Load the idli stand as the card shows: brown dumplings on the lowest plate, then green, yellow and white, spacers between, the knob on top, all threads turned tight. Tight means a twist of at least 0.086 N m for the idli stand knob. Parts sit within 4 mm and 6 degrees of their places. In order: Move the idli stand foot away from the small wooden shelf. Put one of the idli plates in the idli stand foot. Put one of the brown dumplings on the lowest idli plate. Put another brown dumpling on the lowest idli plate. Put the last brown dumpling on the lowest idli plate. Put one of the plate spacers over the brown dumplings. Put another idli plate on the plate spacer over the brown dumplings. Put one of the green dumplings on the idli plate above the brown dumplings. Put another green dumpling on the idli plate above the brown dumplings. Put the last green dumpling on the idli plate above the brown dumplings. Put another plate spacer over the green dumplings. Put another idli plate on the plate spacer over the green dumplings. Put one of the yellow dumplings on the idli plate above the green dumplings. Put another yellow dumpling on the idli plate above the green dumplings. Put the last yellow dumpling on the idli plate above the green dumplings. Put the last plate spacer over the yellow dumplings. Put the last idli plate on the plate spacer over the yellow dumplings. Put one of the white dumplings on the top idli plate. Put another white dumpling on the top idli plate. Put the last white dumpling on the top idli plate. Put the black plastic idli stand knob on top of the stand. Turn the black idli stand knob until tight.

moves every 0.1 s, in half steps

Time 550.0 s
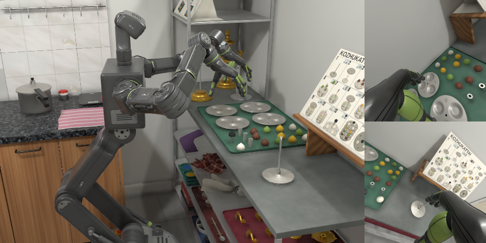C521 R538611622501600501600499508096t515488623i521606624m504606625r487607622l472604602e488596555 L561628724500600500400500492096t515512623i521394624m504394625r487393622l472396602e499620776

R498498501 L498498501
R498492501 L498492501
R498478501e501482502 L498478501e500482500
R496460501e503466501 L496460501e502466499
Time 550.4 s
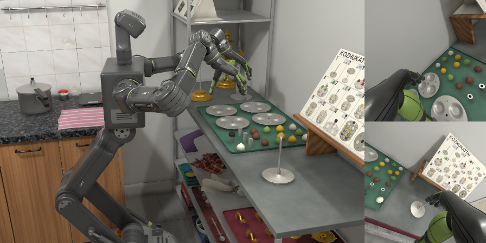C521 R538608622501600501600499508096t515488623i521606624m504606625r487607622l472604602e488595556 L561625724500600500400500492096t515512623i521394624m504394625r487393622l472396602e499618776

R496450501e503454501 L496448501e502454499
R496450501e503452501 L498450501e502454499
R498456501e500456500 L498458501e500458500
R498470501e499466498 L498472501e499468503
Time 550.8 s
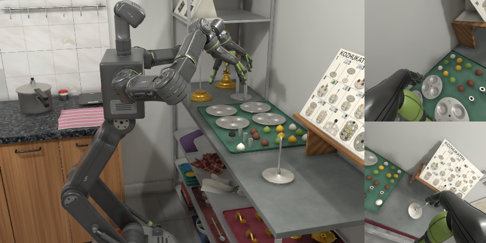C521 R538598622501600501600499508096t515488623i521606624m504606625r487607622l472604602e488585556 L561615724500600500400500492096t515512623i521394624m504394625r487393622l472396602e499608776

L496488501
R496498501
hold
hold
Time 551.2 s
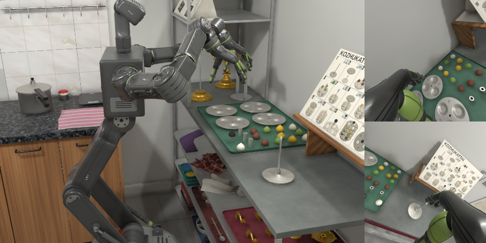C521 R538598622501600501600499508096t515488623i521606624m504606625r487607622l472604602e488583555 L561615724500600500400500492096t515512623i521394624m504394625r487393622l472396602e499607777

L498496501
hold
R498498505503500501500
R494502511508500503500
R488508520518502508500
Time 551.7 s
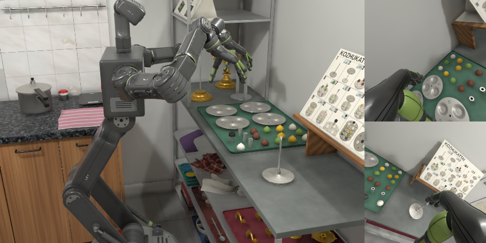C521 R538598623499600503600500508096t515488623i521606624m504606625r487607622l472604602e488583555 L561615724500600500400500492096t515512623i521394624m504394625r487393622l472396602e499606776

R486510529526504511500e493506494
R480510538534506517500e490506491
R475510546543508522500e489512489
R471508552550510530500e487512488
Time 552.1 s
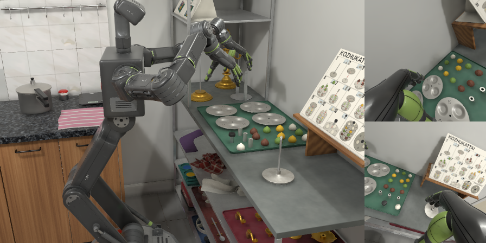C521 R533601632488595528599511506096t515488623i521606624m504606625r487607622l472604602e486585554 L561615724500600500400500492096t515512623i521394624m504394625r487393622l472396602e499606776

R469500557557514536500e487516488
R466486561565520541500e484518487
R466474561571524550500e478518483
R470460555577530560500e476520483
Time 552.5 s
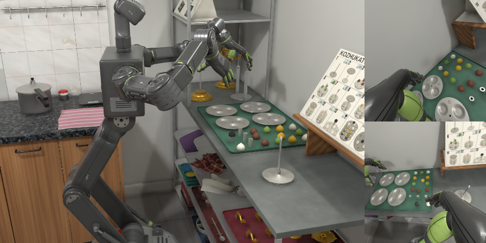C521 R527599644471572564594534504096t515488623i521606624m504606625r487607622l472604602e482588551 L561615724500600500400500492096t515512623i521394624m504394625r487393622l472396602e499606776

R479444547581534570500e476524483
R494430534584538579500e475522484
R513420516588542588500e469522482
R534418493589546596500e465520481
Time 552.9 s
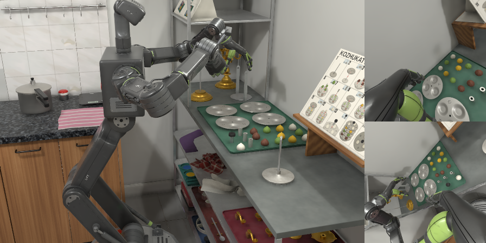C521 R525581654475494597561577520096t515488623i521606624m504606625r487607622l472604602e477593547 L561615724500600500400500492096t515512623i521394624m504394625r487393622l472396602e499606776

R555424470592546604500e466518485
R575438445594546610500
R592460422593546612500
R600488399596548615500
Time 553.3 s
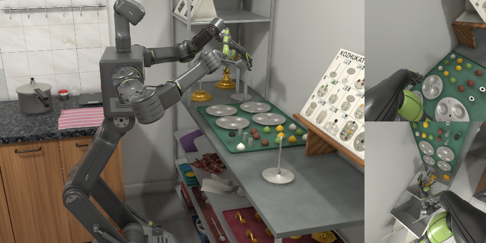C521 R543566642537437568508576565096t515488623i521606624m504606625r487607622l472604602e469597544 L561615724500600500400500492096t515512623i521394624m504394625r487393622l472396602e499606776

R598520383598548614500
R590554373599548612500
R574584369597548606500
R553610372595550602500
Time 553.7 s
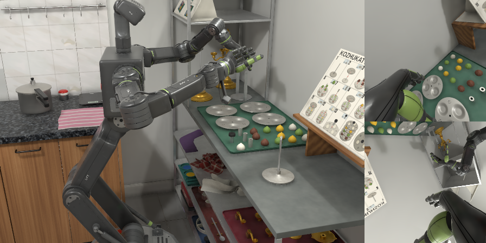C521 R565578613595469504499511599096t515488623i521606624m504606625r487607622l472604602e461600542 L561615724500600500400500492096t515512623i521394624m504394625r487393622l472396602e499606776

R528628380591554598500
R502640390589556592500
R479642401584558585500
R461636416575558578500
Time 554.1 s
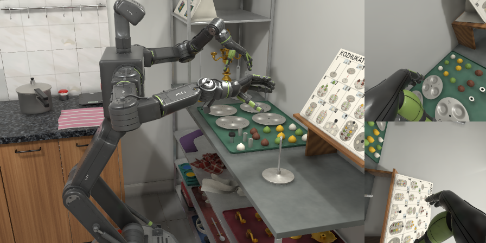C521 R568610587584545471548462579096t515488623i521606624m504606625r487607622l472604602e452602540 L561615724500600500400500492096t515512623i521394624m504394625r487393622l472396602e499606776

R445628431568558570500
R434616446559556563500
R428598459550552558500e476506499 Le499500498
R428582470544546552500e480506499
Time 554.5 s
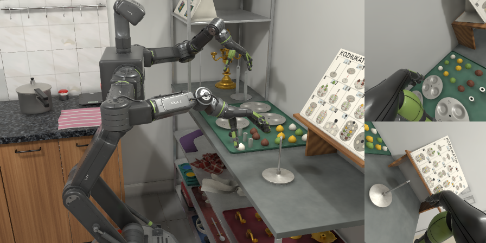C521 R553638575539589478589469533096t515488623i521606624m504606625r487607622l472604602e446602540 L561615724500600500400500492096t515512623i521394624m504394625r487393622l472396602e499606776

R433566481534540545500e483504500
R440552489527534537500e487500501
R450538493520528529500e491500499
R463524497514520520500e494500500
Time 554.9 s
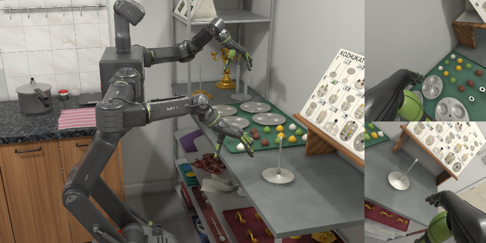C521 R540651572508599493600492503096t515488623i521606624m504606625r487607622l472604602e443602540 L561615724500600500400500492096t515512623i521394624m504394625r487393622l472396602e499606776

R476514499508512514500e497500499
R487504501503506507500e500500500
R496498501e502500499
Re500500500
hold
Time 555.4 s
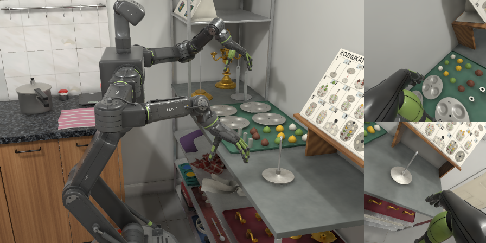C521 R536653572502600497600498497096t515488623i521606624m504606625r487607622l472604602e442602540 L561615724500600500400500492096t515512623i521394624m504394625r487393622l472396602e499606776

hold
hold
hold
R497494503
hold
R497496503
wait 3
Rr500498500
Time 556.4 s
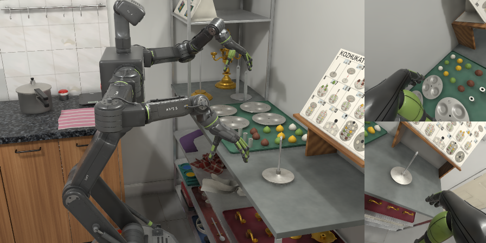C521 R536653572502600497600498498096t515488623i521606624m504606625r487607622l472604602e442602540 L561615724500600500400500492096t515512623i521394624m504394625r487393622l472396602e499606776

Ri501500500m501500500r500475500l501490505
Ri502500500m502500500r501445484l504460505
Rr502440459l507438484
Ri502500500r502461446l506447457
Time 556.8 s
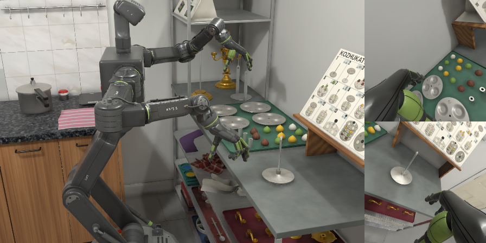C521 R536653572501600497600498497096t515488623i523606624m506606625r489545594l477551599e442602540 L561615724500600500400500492096t515512623i521394624m504394625r487393622l472396602e499606776

Rl503474456
Rl500497472
Rl500501493
R501498504502500499500l501500498
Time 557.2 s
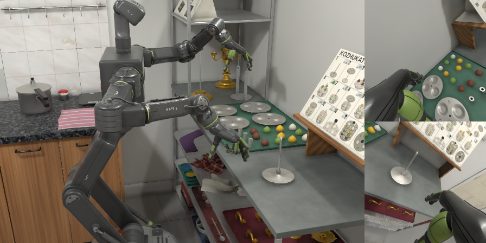C521 R536653572502600497600498497096t515488623i524605624m506606625r490540567l478539562e442602540 L561615724500600500400500492096t515512623i521394624m504394625r487393622l472396602e499606776

R512502508506502498500l501500498
R527510515510504498500l501500498
R548516524518508495500
R564522533523510493500l500501499
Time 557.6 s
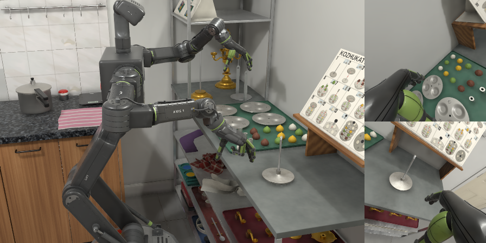C521 R544656576504600507600496493096t515488623i524605624m506606625r490540567l479538560e448602540 L561615724500600500400500492096t515512623i521394624m504394625r487393622l472396602e499606776

R575526538528512494500
R579528538529514493500
R580528540531514492500
R578528541531512492500e575504516
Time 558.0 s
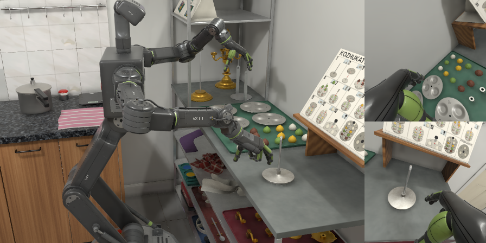C521 R562662585510595528598495483096t515488623i524605624m506606625r490540567l479539560e463604542 L562615724500600500400500492096t515512623i521394624m504394625r487393622l472396602e499606776

R578530541531514492500
R580526540529514491500
R575528538527512492500
R566524532525512492500
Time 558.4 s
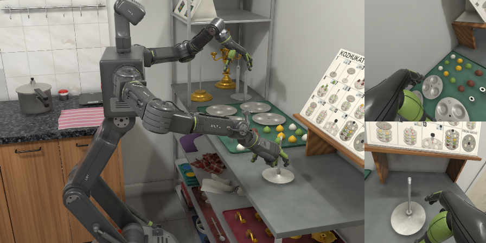C521 R579668593517587547596495473096t515488623i524605624m506606625r490540567l479539560e478606547 L562615724500600500400500492096t515512623i521394624m504394625r487393622l472396602e499606777

R548516524519510495500
R530508516511506496500
R514502508505502496500
hold
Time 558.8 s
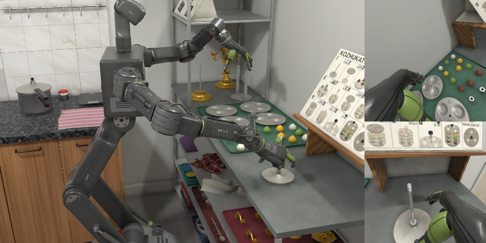C521 R586671596521582553595495470096t515488623i524605624m506606625r490540567l479539560e484609551 L561615724500600500400500492096t515512623i521394624m504394625r487393622l472396602e499606777

hold
hold
R504508509t500506501i500491501m500493500
R510522520500502500500t500512501i500485501m500488500
R513536529t500513501i500486501m500488500
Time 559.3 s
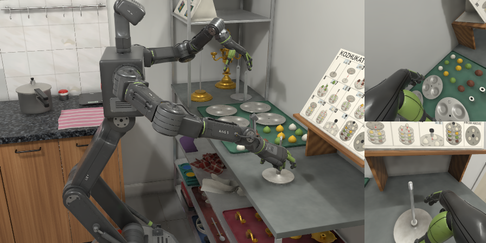C521 R587673598521582552595495469090t515494624i524596626m506600625r490540567l479539560e486611552 L561615724500600500400500492096t515512623i521394624m504394625r487393622l472396602e499606777

R517542532t500513500i500489500m500488500
R513536527500500500500t500512500i500489500m500488500
R507526519t500513500i500490500m500488500
R502512510t500513500i500490500m500488500
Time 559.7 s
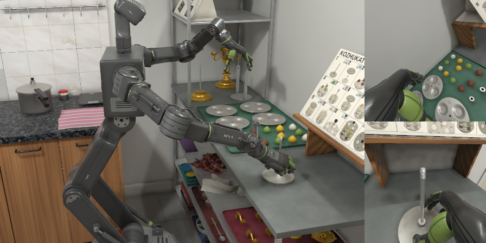C521 R590681603521582553595495469059t515509624i524582626m506585625r490540567l479539560e491616556 L562615724500600500400500492096t515512623i521394624m504394625r487393622l472396602e499606777

Rt500504500i500495500m500495500
Rt500503500i500496500m500495500
Rt500498500i500499500m501500500
Rt500507499i500495499m500496499r500500499l500500499
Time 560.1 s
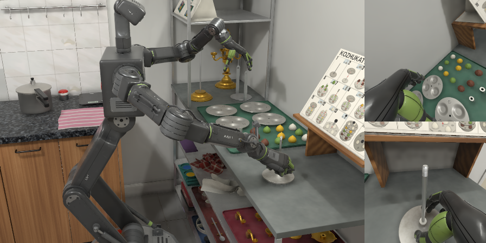C521 R590682604521582553595495469047t515515624i524576626m506578625r490540567l478539560e491616557 L561615724500600500400500492096t515512623i521394624m504394625r487393622l472396602e499606777

Rt500503500i500499500m500498500l501500500
R497502503t500509499i499495499m500495499r500500499l501500499
R496504501t500499500i500502500m500499500l501500500
R496506501
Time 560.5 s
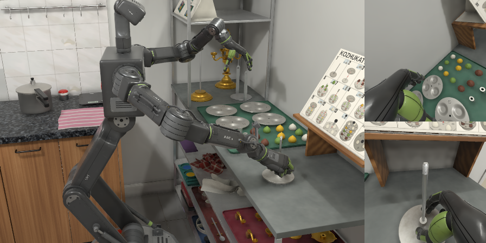C521 R590683604521582553595495469038t515521624i523573625m506574625r490540566l479539559e491617557 L561615724500600500400500492096t515512623i521394624m504394625r487393622l472396602e499606777

R498506501l500500501
R499508503
R497508503
R496508501
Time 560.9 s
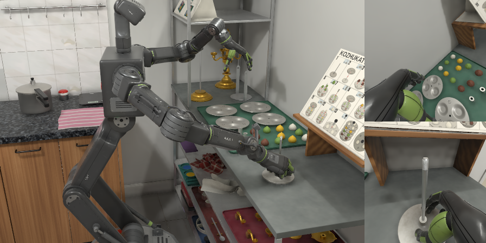C521 R590684604522582553595495469042t515518624i524575625m506575624r490540566l479539560e491618557 L561615724500600500400500492096t515512623i521394624m504394625r487393622l472396602e499606777

R496496501m500501501
hold
Rm500501501
hold
hold
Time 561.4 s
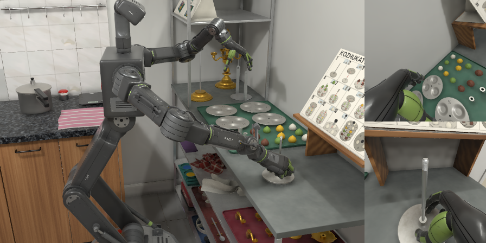C521 R590684604521582553595495469043t515518624i524575625m506575625r490540566l479539560e491618557 L562615724500600500400500492096t515512623i521394624m504394625r487393622l472396602e499606777

hold
R497496503
R497494503t500504500i500496500m500495499
Rm500494499
R498494501t500504500i500496500m500495500
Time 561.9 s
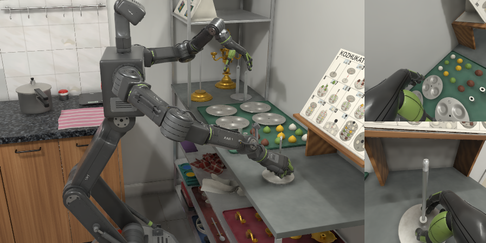C521 R590684604521582553595495469037t515521624i524573625m506572625r490540566l479539560e491617557 L562615724500600500400500492096t515512623i521394624m504394625r487393622l472396602e499606777

Rt500504500i500496500m500496500
Ri500496500m500496500
Rt500503500i500496500m500495500
Rt500503500i500496500m500496500
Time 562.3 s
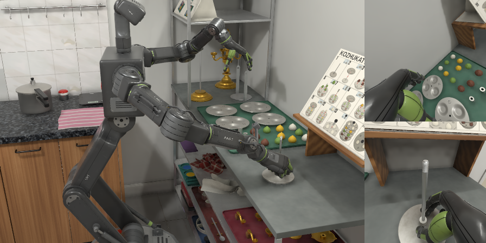C521 R590683604521582553595495469028t515524624i524568625m506567625r490540566l479539560e491617557 L561615724500600500400500492096t515512623i521394624m504394625r487393622l472396602e499606777

Rt500503500i500496500m500496500
Rt500503500i500496500m500495500
Rt500503500i500496500
Rt500504500i500496500m500495500
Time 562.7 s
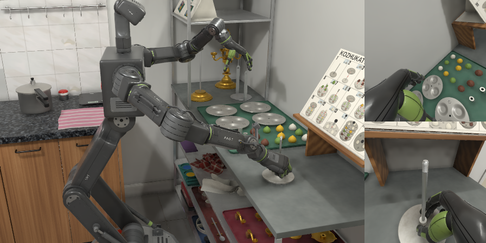C521 R590683604521582553595495469021t515527624i524564625m506562625r490540566l479539560e491617557 L561615724500600500400500492096t515512623i521394624m504394625r487393622l472396602e499606777

Ri500496500m500495500
Rt499498500i500496500m500495500
Ri500495500m500501500
Ri500495500m500501499
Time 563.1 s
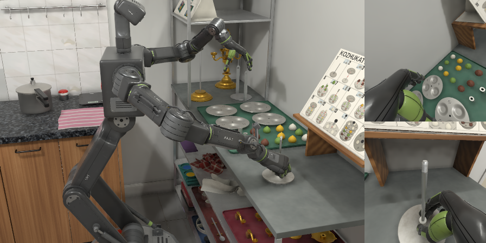C521 R590683603522582553595495469016t515528624i524558625m507559626r490540566l479539560e491617557 L562615724500600500400500492096t515512623i521394624m504394625r487393622l472396602e499606777

Rt500499500i500495500
Rt501507499i499498499m500496499
Rt502517496i498493497m499490497r500500498l500500498
Rt503526491i497489494m499486494r500500497l501500497
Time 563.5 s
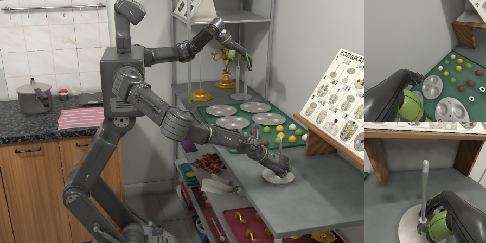C521 R590683604521582553595495469013t515530624i524556626m507559625r490540566l479539560e491617557 L562615724500600500400500492096t515512623i521394624m504394625r487393622l472396602e499606777

Rt502522492i498489495
Rt502524491i498489495m499487493r500500497l501501497
Rt502524490m499486493r500500497
Rl500500498
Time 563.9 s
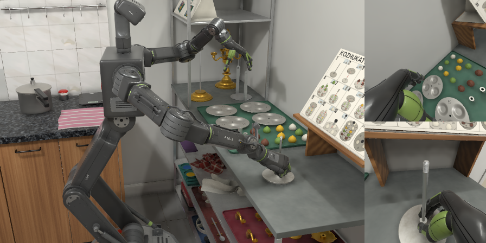C521 R590683604522582553595495469009t515532623i524554624m506558625r490540561l479540556e491617557 L561615724500600500400500492096t515512623i521394624m504394625r487393622l472396602e499606777

Ri497491496r500501497l500500498
hold
R496496501r500501497l500501498
R496484501
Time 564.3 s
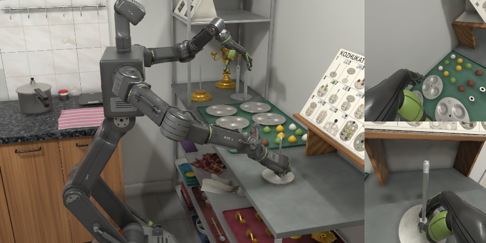C521 R590683604521582552595495469009t515532623i523554624m506558625r490541558l478541553e491617557 L562615724500600500400500492096t515512623i521394624m504394625r487393622l472396602e499606777

R498468501t503524491r500501498l500501498
R499448503
R496438500500498500500t504525490i499491497m499483491r500501499l500501498
R486440486501496502500
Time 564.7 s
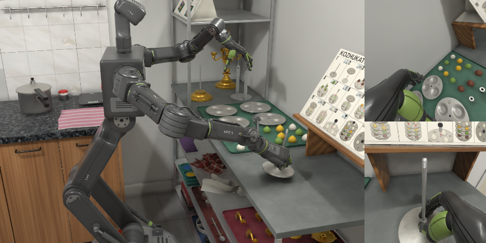C521 R590675603521582552595495469008t515533623i523553624m507558625r490542557l478542551e490613555 L562615724500600500400500492096t515512623i521394624m504394625r487393622l472396602e499606777

R473452468501494502500
R458470446500490500500i498493497m496482491r500501499
R450486431500486500500
R454502430500486500500
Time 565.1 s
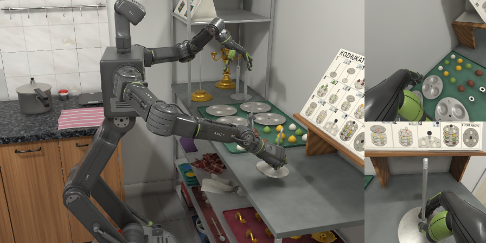C521 R581670590516583554597496477007t515533623i524552624m507558626r490543556l478542550e481609549 L561615724500600500400500492096t515512623i521394624m504394625r487393622l472396602e499606777

R465512438500486500500
R482518458500490500500
R495518476
R499510492
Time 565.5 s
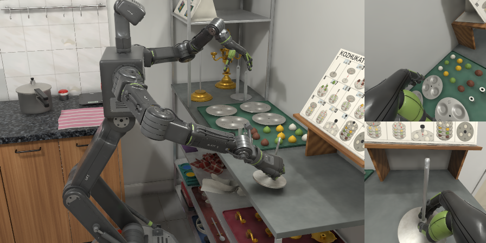C521 R578674582513583555598496482007t515533623i524552624m507558626r490543556l478542550e476611547 L562615724500600500400500492096t515512623i521394624m504394625r487393622l472396602e499606777

hold
hold
hold
Ri498494498m498482490
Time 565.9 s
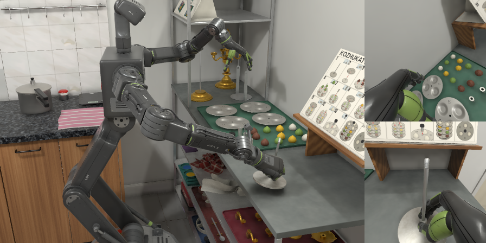C521 R578675582513583555598496482007t515533623i524552624m507558626r490543556l478542550e476612547 L561615724500600500400500492096t515512623i521394624m504394625r487393622l472396602e498606777

R499496503
R499504503
R497514503499498498500
R496518501
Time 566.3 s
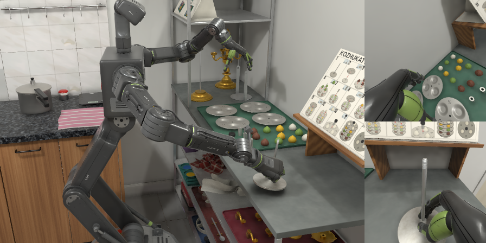C521 R578677582513583555598496483008t515532623i523552624m510558626r490543556l478542550e477613548 L562615724500600500400500492096t515512623i521394624m504394625r487393622l472396602e498606777

R496516501501500497500t503526490i498495498m495481489
hold
R499498503
R499494503
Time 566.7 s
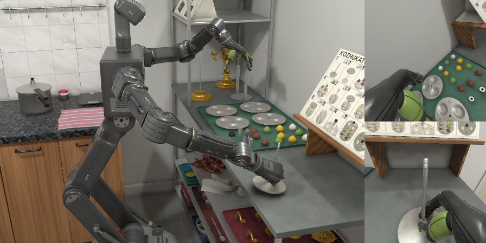C521 R578679582514582555598495483008t515532623i523552624m507558626r490543556l478542550e477614548 L562615724500600500400500492096t515512623i521394624m504394625r487393622l472396602e499606777

hold
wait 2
R498496501
R498500501
R497502503
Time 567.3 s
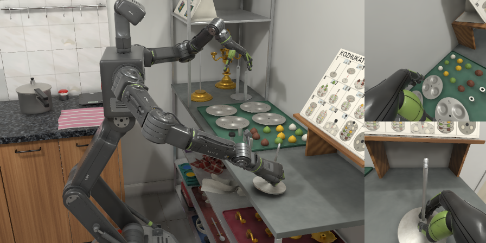C521 R578680582514582555598495483008t515532624i523552624m507558626r490543556l478542550e477615548 L562615724500600500400500492096t515512623i521394624m504394625r487393622l472396602e498606777

R497504503
R496504501
R498504501
R498504501i500495498m498480488
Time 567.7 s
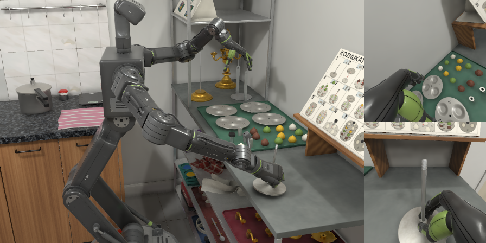C521 R578682582514582555598495483008t515532624i523552624m507557625r490543556l478542550e477616548 L561615724500600500400500492096t515512623i521394624m504394625r487393622l472396602e498606777

R498506501
R498508501i500497499m498481489
R498508501
R498508501t504528489i499499500m500483490
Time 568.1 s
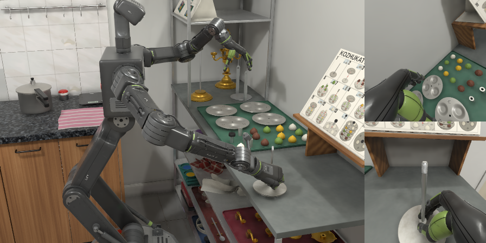C521 R578683582515582555598494483008t515531624i524551624m507556625r490543556l478542550e478617549 L561615724500600500400500492096t515512623i521394624m504394625r487393622l472396602e499606777

R497494503
hold
hold
hold
